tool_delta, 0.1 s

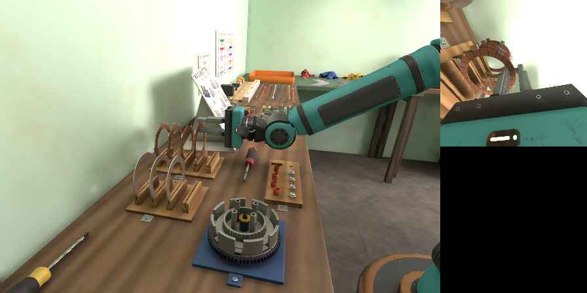R -51 239 721, -97 1 23, -1 -100 1, 19. Camera 371, 0 39 92, 100 -1 0

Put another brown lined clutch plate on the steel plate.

R513530493502501501481
